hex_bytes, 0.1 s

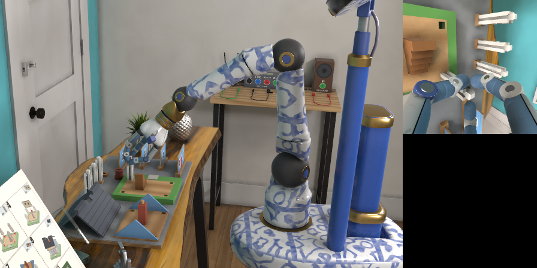R -198 645 1551, -65 76 -4, -64 -52 57, 23, tips 0 -10 146, 8 5 147, -34 20 146. Base. Camera 753, 1 34 94, 100 -3 0

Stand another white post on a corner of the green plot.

86D8CF80D7E97E482BD6C800800800800800800800800800800800800
